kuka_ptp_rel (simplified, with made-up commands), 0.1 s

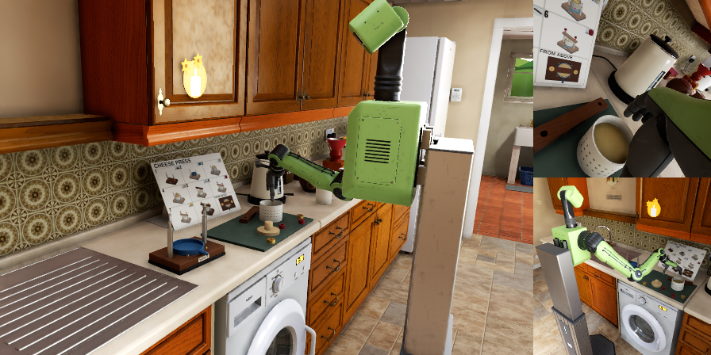R joints 26 37 82 -84 52, 559 -516 141, 4 -9 -99, 48 -87 10, 96, tips 15 -17 119, 21 108 122, 4 111 121, -12 114 117. Torso joints 922. Base. Camera -117 1096 605, 39 -90 -22, -91 -40 4

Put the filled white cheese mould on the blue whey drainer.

PTP_REL {A1 3.25, A2 -0.23, A3 -6.46, A4 2.15, A5 -0.58}
SET_thumb({thumb_x 0.0, thumb_y 10.8, thumb_z 3.2})
SET_index({index_x 0.4, index_y -5.6, index_z 1.9})
SET_middle({middle_x 0.0, middle_y -2.6, middle_z 0.7})
